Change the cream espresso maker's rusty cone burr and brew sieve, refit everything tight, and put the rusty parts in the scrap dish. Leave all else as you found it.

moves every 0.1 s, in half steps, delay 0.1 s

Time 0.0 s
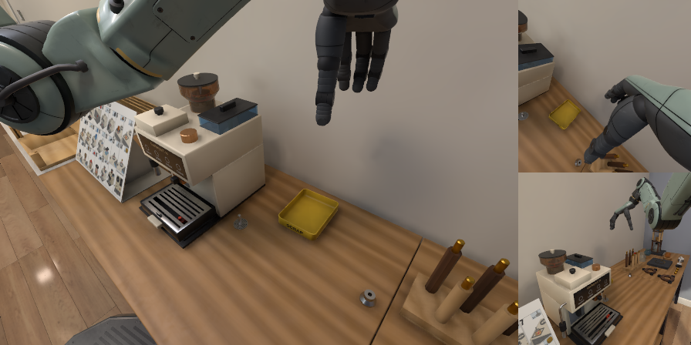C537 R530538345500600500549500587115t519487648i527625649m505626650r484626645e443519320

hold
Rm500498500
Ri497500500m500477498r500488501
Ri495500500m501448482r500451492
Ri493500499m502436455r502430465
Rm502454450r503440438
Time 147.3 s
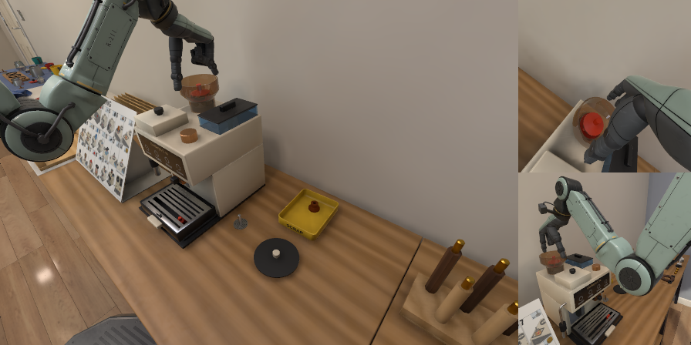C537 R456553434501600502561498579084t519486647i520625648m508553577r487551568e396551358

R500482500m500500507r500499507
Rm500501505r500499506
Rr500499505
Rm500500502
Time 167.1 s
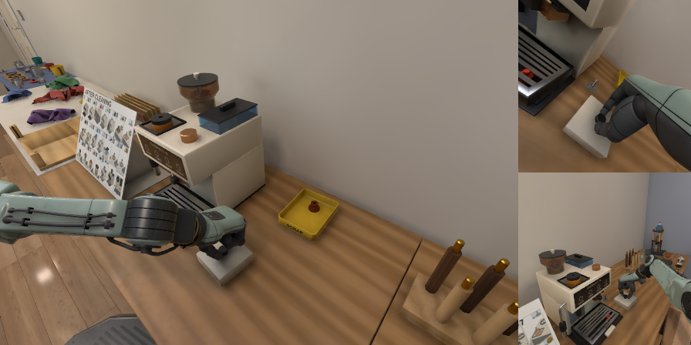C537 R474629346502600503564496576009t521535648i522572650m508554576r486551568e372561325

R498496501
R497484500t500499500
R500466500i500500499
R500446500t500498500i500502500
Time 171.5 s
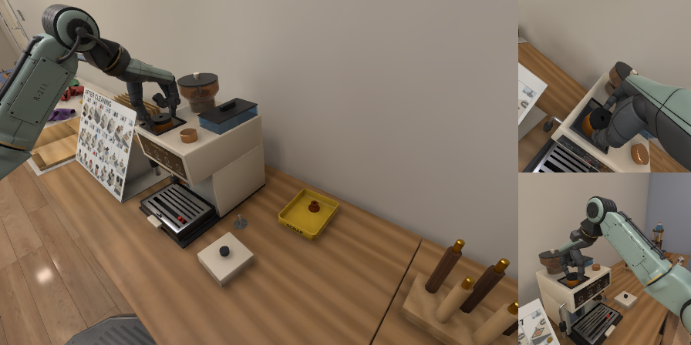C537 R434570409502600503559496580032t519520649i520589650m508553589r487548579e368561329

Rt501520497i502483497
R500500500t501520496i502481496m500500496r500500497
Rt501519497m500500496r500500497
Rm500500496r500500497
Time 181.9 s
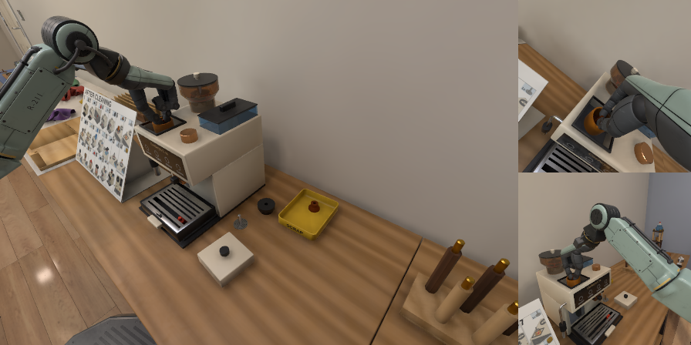C537 R434573409504600507559492580000t519546648i522567649m508553582r487548573e365561325

R500514500m500500496r500501497
R500504500
R500490500m500500497r500501497
R500472500m500501498
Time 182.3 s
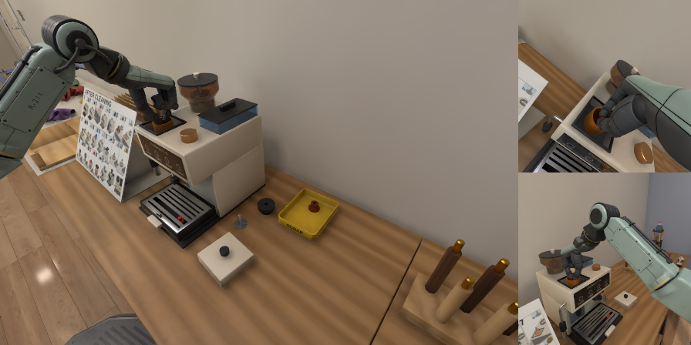C537 R434573409504600506559493580000t519546648i522568650m508553578r487550570e365561326

R500456500m500501498r500501498
R500448500r500502499
R502448499
R513446497500502500500t502511496
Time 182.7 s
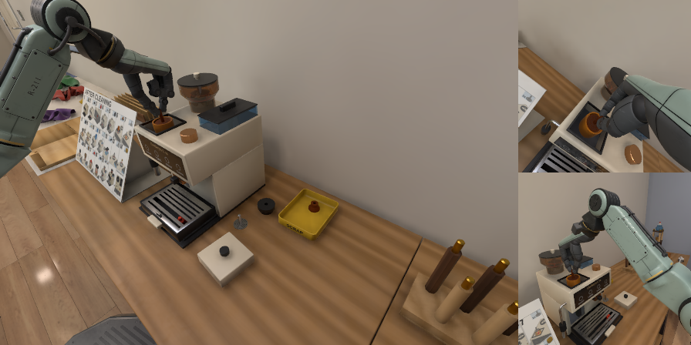C537 R434563409504600506559493580000t519545648i522568650m508554576r486551567e369561329

R526448491500504500500
R550452481500504500500
R572456473500506500500
R586466469498508501500
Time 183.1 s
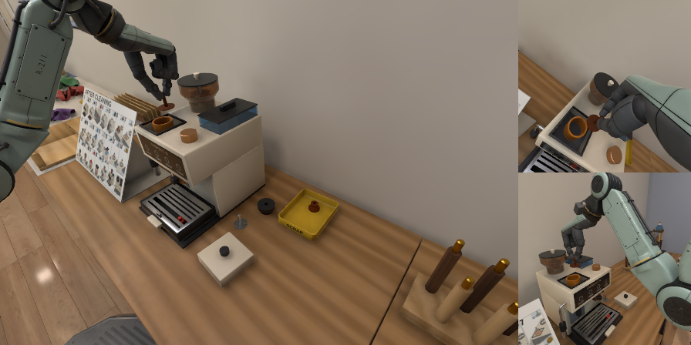C537 R442552406504600507561492579000t519545648i522568650m508554576r486552567e378560336

R595478467498508501500
R599488466499510498500
R598496464499512498500
R595504464499512498500
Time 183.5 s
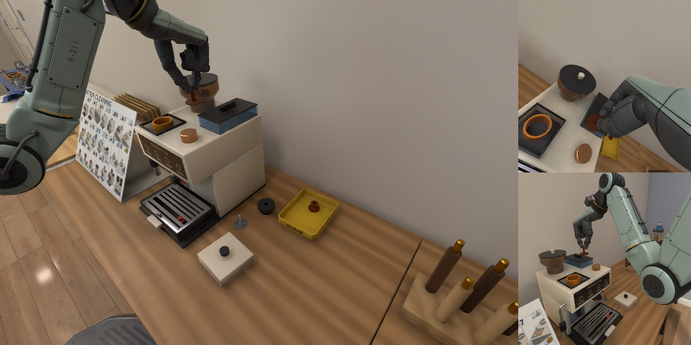C537 R463548399504600506567493574000t519545648i522568650m508554576r486552567e392556341

R596512465500514497500
R595522467500514497500
R592530466500514497500
R591538468500514497500
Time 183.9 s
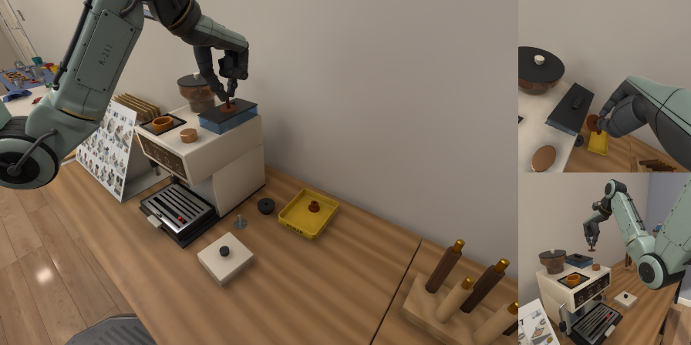C537 R484551391504600505574493567000t519545648i522568650m508554576r486552567e402553340

R586548469499514498500
R582556470499514498500
R576562472500516497500
R571570476500516497500
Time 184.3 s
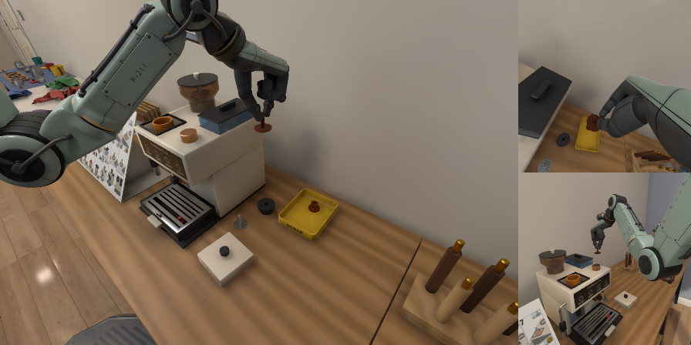C537 R503562384504600505580494559000t519545648i522568650m508554576r486552567e408551338

R564578477500514497500
R557586481500512497500
R550590484500514497500
R541594486500514497500
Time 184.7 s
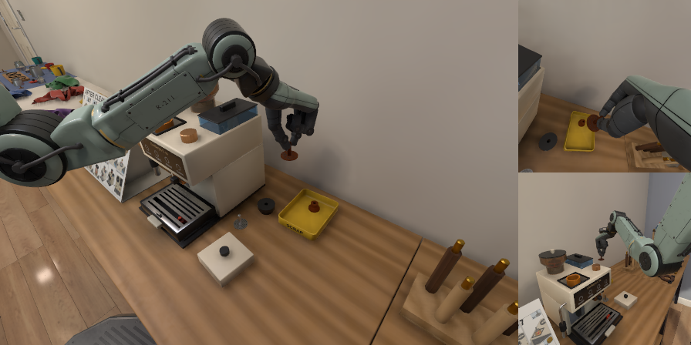C537 R517579379504600504586494551000t519545648i522568650m508554576r486552567e411549337

R535598489499512496500
R525602492499510496500
R519604494500508497500
R513604497500508497500
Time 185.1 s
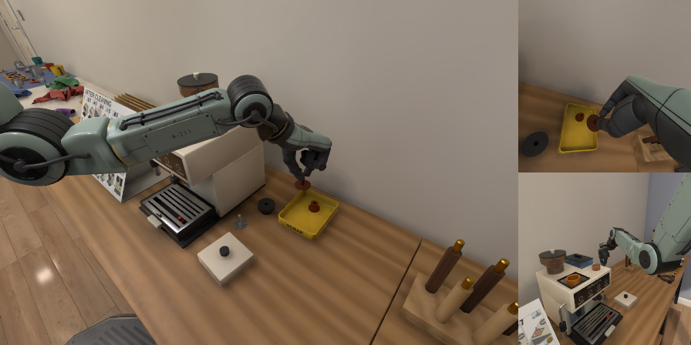C537 R525601376505600504590494543000t519545648i522568650m508554576r486552567e413549337

R507596499500508497500t503511497i501489497
R501574502
R498550501499502498500
R497526503
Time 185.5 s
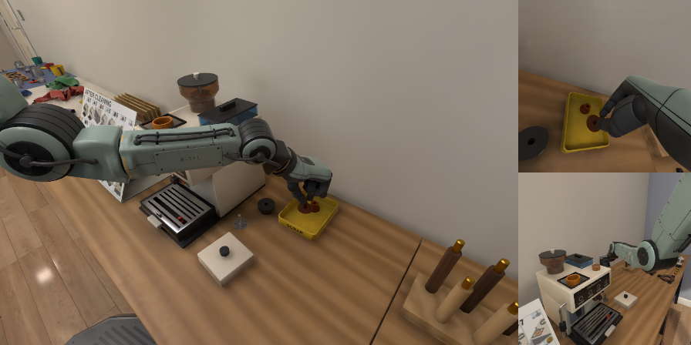C537 R527618375506600504592493539000t519545648i522568650m508554576r486552567e415547337

R497510503
hold
hold
hold
R498520501
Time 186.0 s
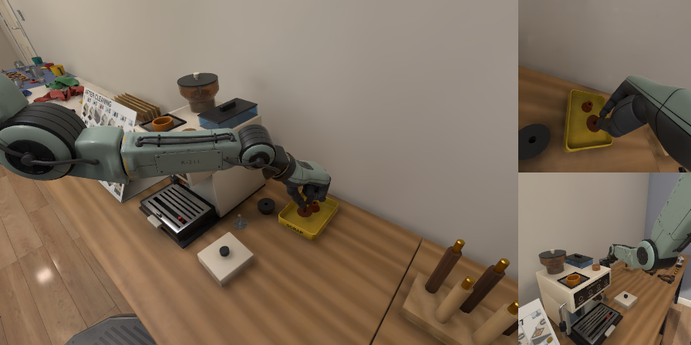C537 R527621376506600503592493539000t520545648i522568650m508554576r486552567e416547338

R498538501
R498544501
R501536502
R500522500
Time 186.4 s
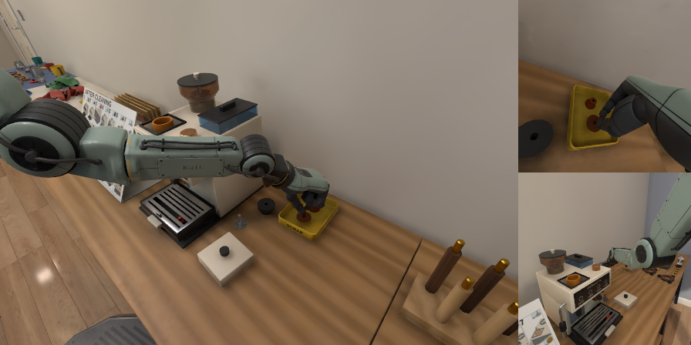C537 R526628376506600503592493539000t520545648i522568650m508554576r486552567e418545338

hold
hold
hold
R500504500t501508497i501491497
